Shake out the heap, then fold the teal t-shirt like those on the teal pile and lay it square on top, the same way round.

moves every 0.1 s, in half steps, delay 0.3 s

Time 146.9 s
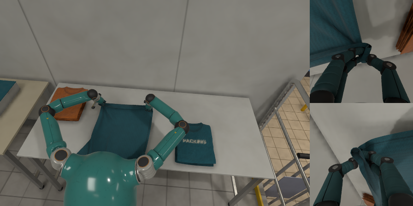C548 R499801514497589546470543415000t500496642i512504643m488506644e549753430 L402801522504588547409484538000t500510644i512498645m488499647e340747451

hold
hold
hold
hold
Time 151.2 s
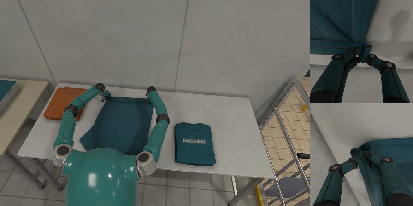C548 R502822548498590543476541412000t500496642i512504643m488506644e521767450 L404822556504589545400501506000t500510644i512498645m488499647e368765464

R500502503497496498500 L499504502495476489500
R499504502497496498500 L497504500495476489500
R500502500497496498500 L497502500497476488500
R502502501497498498500 L499504502498476489500
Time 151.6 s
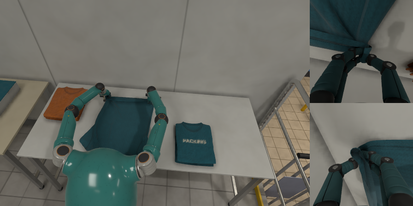C548 R502823548499591541480539410000t500496642i512504643m488506644e518767451 L404823557503590543402511485000t500510644i512498645m488499647e370765464

R499502502497498498500 L499504502499480492500
L499502502497486493500
R500500500498498499500
L500500500501498498500
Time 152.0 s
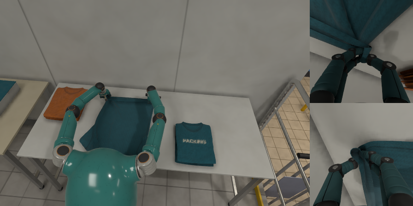C548 R502824548499592538482537409000t500496642i512504643m488506644e515767452 L403823557503591542407518468000t500510644i512498645m488499647e371766465

hold
hold
R502500501
hold
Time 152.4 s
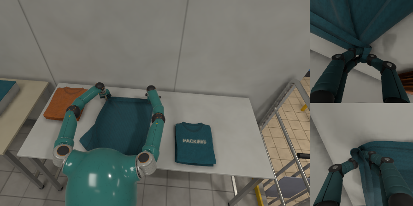C548 R502824548499593537483537409000t500496642i512504643m488506644e514767453 L403823557504591542408520465000t500510644i512498645m488499647e371766465

Rt500514492i500490496m500488494 Lt500481489i500513492m500515490
Rt500498499i500504500m500502499 Lt500498497i500495499m500496497
Rt500483503i500516503m500514502 Lt500513501i500480501m500480499
Rt500480504i500519503m500517502 Lt500517502i500477502m500478500
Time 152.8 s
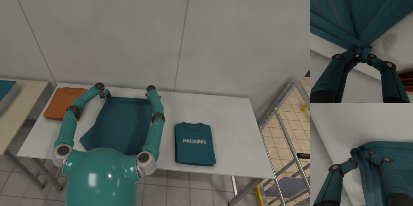C548 R502824548499593537483537409000t500496642i512504643m488506644e514767453 L403823557504591542408520465000t500510644i512498645m488499647e371766465

Rt500481504i500517503m500516503 Lt500518503i500477502m500476501
Rt500491501i500508501m500508501 Lt500508502i500489501m500488501
Rt500498500m500502500 Lt500502500i500497500m500496500
L500500500m500501500
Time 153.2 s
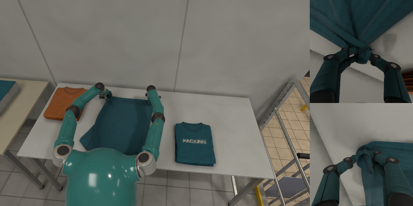C548 R502824548499593537483537409021t500480645i512518646m488519646e514767453 L403824557504591542408520465024t500522645i512480646m488481646e370766465

Li500502500
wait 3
R500500510506504502500 L500498503
R501500523512506504500 L501492506502502501500
R502500531518510506500 L501484508503504502500
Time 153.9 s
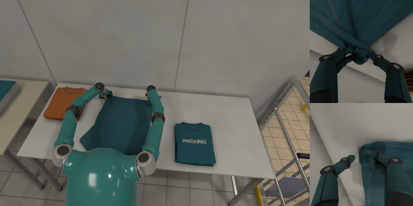C548 R502824548499593537483537409031t500476645i512523646m488523646e514767453 L403824557504591542408520465035t500527645i512474647m488474646e370766465

R501500536522512506500i500499500 L497478510506504502500
R504498532524512505500 L495472506506504502500
R503496527524512505500 L492468504506506502500
R502486521519508504500 L488464503504510505500
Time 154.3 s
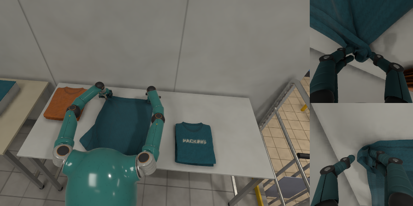C548 R503824554499588547477545414031t500476645i512524646m488523646e513768453 L403821558504590543408519467035t500527645i512475647m488474646e371765465

R503474517515502503500e517486497 L483460503501516508500
R503458512512500501500 L483454500502520511500
R503450507507500500500 L482452497502520511500
R502450501502500501500 L486454495499522512500
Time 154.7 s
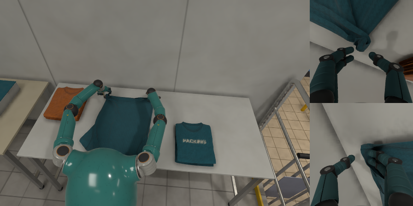C548 R503821560500580560469557424030t500476645i512523646m488523646e517770452 L401814559504589546405518474035t500527645i512475647m488474646e368762464

R502454497494500501500 L489460495497524510500
R505456489490500500500 L490464493497522510500
R505454484488500499500 L493466490498522513500
R505454476488500499500 L495468486498524513500
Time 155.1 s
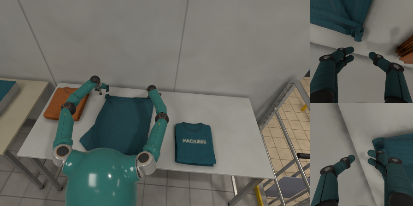C548 R504811561500578563469560426030t500476645i512523646m488523646e520765451 L398804558504589546401509490035t500527645i512475647m488474646e366757464

R506456472491500499500 L492472487496522512500
R506464472493500500500 L494478488499518509500
R505474476493500500500 L497484490498514506500
R502488487
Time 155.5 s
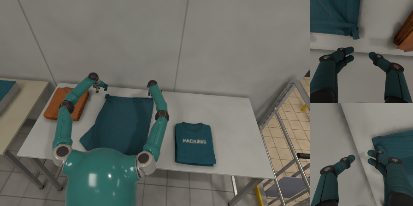C548 R505800556500583556469553421030t500476645i512523646m488523646e521757450 L396796556503590543400499510035t500527645i512475647m488474646e364752463

L500498500499502502500
R500500500
L500500500
hold
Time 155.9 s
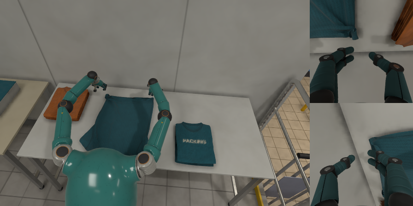C548 R506796552500584553469551420030t500476645i512523646m488523646e524755449 L395794554504591542401497516035t500527645i512475647m488474646e363751463

hold
B494500500
B481500500
B466499500
B454499500
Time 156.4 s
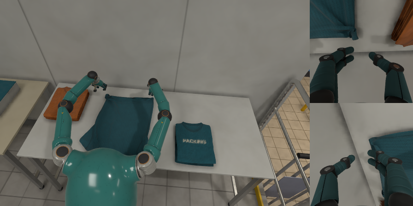C548 R506797552500585553469551419030t500476645i512523646m488523646e523755448 L395794554503591542401496516035t500527645i512475647m488474646e363751462

B446499500
B443500500
B445500500
B452499500
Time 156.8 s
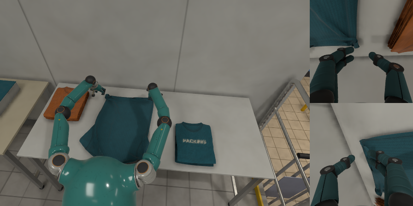C548 R504796533500585553469551419030t500476645i512523646m488523646e522755430 L394794535503591542401496516035t500527645i512475647m488474646e362751443

B463499500
B477500500
hold
hold
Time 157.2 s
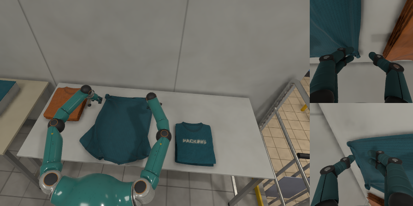C548 R503795511500584554469551420030t500476645i512523646m488523646e521755409 L392793513503591542401496516035t500527645i512475647m488474646e360751422

hold
hold
hold
hold
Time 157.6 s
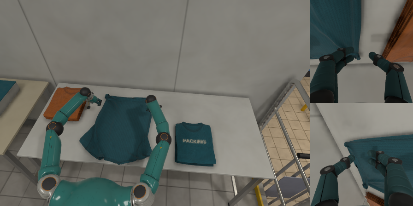C548 R502797510500585553469551419030t500476645i512523646m488523646e520755407 L392794512503591542401496516035t500527645i512475647m488474646e360751420

hold
hold
hold
R500500497t500499500i500502500m500501500 L500500497t500501500i500499500m500499500
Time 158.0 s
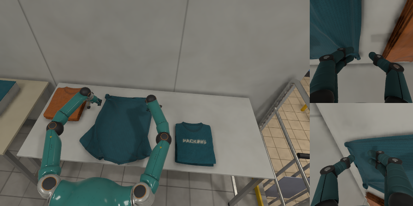C548 R502796510500585553469551420030t500476645i512523646m488523646e520755407 L392794512503591542401496516035t500527645i512475647m488474646e360751420

R499498482496506502500t500490500i500510500m500510500 L496498485497502500500t500510500i500490500m500491500
R499496464493512503500t500483500i500518500m500517500 L491496471494504501500t500515500i500485500m500485500
R498490444491518506500 L489492455492506501500m500487500
R496490430488524506500i500510500 L487490443490508503500
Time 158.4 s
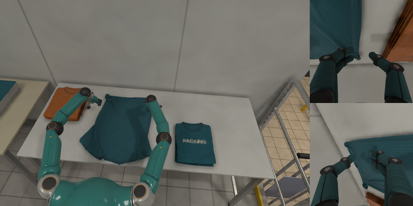C548 R502796508500585552468550419034t500474645i512525646m488525646e522755406 L392794510503591541401496517039t500529645i512473647m488472646e359750420

R495490425487526508500 L485490439489510505500
R495488425484526508500 L485490439488510503500
R497488426484524508500 L485490439489508502500
R495488425485524507500e527478480 L485490439489508502500
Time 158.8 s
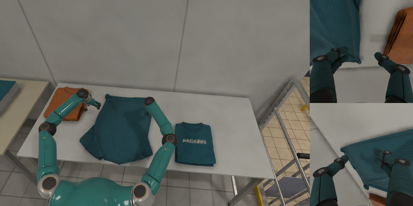C548 R501794494505589545453542423063t500459645i512540647m488539646e531752401 L389792499503594535403495523064t500541645i512460647m488460646e348748416

R494490424485526507500 L485490439488510503500
R495488425486526509500 L485490439488510503500
R495488425484526508500 L486490441488508503500
R495488425484526508500 L486490441488508503500
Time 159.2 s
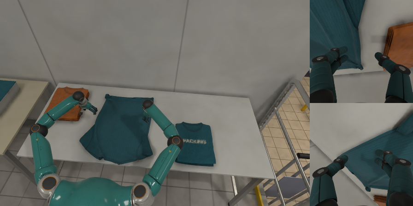C548 R500791479507593536439533428064t500459645i512540647m488540646e536749398 L386790487504596528404495529064t500541645i512460647m488460646e341747413

R495488425485524507500 L485490439486510502500
R497490426485524507500 L485492439487510501500
R494488426484526508500e522488476 L485492439489508502500
R497488426484526508500e520482475 L484490441489508505500
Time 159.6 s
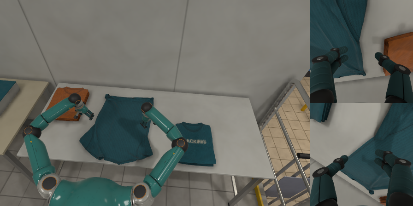C548 R499789460507597524423521440064t500459645i512540647m488540646e543746392 L383788471503598518407496537064t500541645i512460647m488460646e332744407

R497488426485524507500 L486490441488508503500
R497490426485524507500 L486492441488510503500
R494488426486526509500 L485488442488510503500
R495490429487524508500 L485490442488508503500
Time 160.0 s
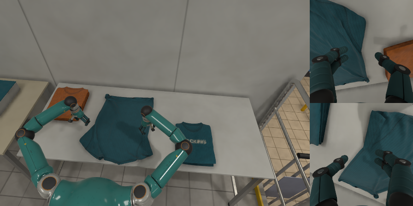C548 R498786444505599512412510455064t500459645i512540647m488540646e548743386 L379786458502600510410498543064t500541645i512460647m488460646e326743402

R496490440488520506500 L489492450490506503500e482490480
R497492456489516505500 L491496464492506501500e486490482
R499496477 L494498481
hold
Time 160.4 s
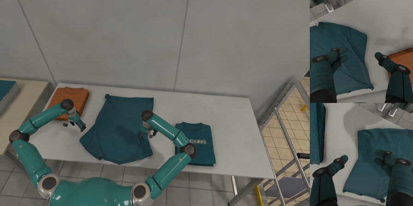C548 R497784428501600503404502470064t500459645i512540647m488540646e553742381 L376784445500600502413499548064t500541645i512460647m488460646e321741397

hold
hold
R502516501t500504500i500496500m500496500 L500516503t500496500i500504500m500504500
R503534502t500505500i500495500m500495500 L501532506t500495500i500505500m500505500
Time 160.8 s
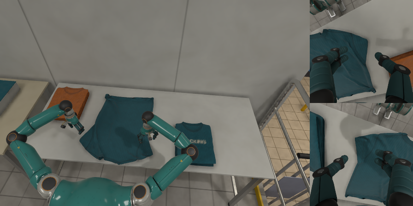C548 R497783425500600500404500474064t500459645i512540647m488540646e553742380 L376783443500600500413500550064t500541645i512460647m488460646e320740396

R505550504t500505500i500495500 L501550508t500495500i500505500m500505500
R505558504t500505500i500495500m500495500 L502560511t500495500i500505500m500505500
R506564502t500503500i500498500m500498500e508518496 L502564511t500497500i500502500m500502500
R508564503t500513498i500490499m500490499e508518496 L501564513t500487498i500510499m500510499
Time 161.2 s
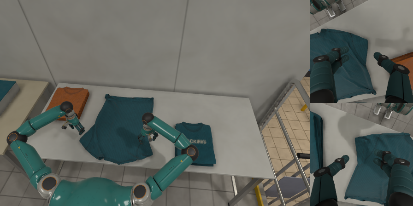C548 R497788426500600500404500474057t500462645i512537647m488537646e554743379 L376788444500600500413500550058t500538645i512463647m488463646e320742397

R506564505t500504500i500497500m500497500e506520499 L501564513t500496500i500504500m500503500
R505564504t500513497i500489498m500490498 L502564511t500487497i500511498m500511498
R505564504t500495501i500502500m500503500 L502564511t500505501i500497500m500498500
R505562504m500503501 L502562511501498498500
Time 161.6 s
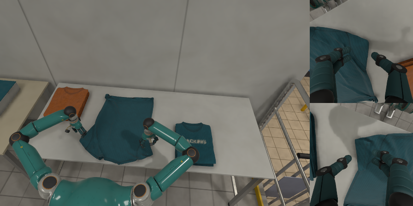C548 R499804427500600500403500474041t500472645i512530646m488529646e556749379 L376804447500600500413500550041t500528644i512471646m488470646e320748399

R505552504 L501552508
R504538501 L500540507m500497501
R502520501m500501500 L500520503
L502506501
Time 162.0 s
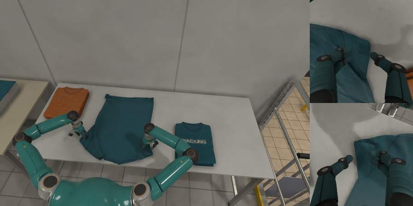C548 R500817427500600500404500474046t500468645i512531646m488531647e556755379 L376817449500600500413500549046t500532645i512469646m488469646e321753400

R500500500
hold
L500500500
R500502500499500502500 L500502500
R500506500 L498506499
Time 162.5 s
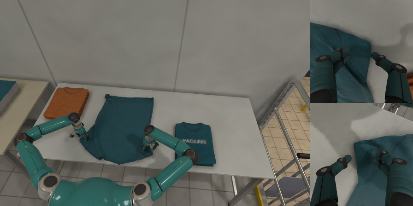C548 R500820428500600500404500474047t500467645i512531646m488532647e557756379 L376820449500600500413500549048t500533645i512468646m488468647e321754401

R502508501 L500508500
R500510500 L500510500
R500512500 L500510500
R500512500 L498510499
R500510500 L500512500
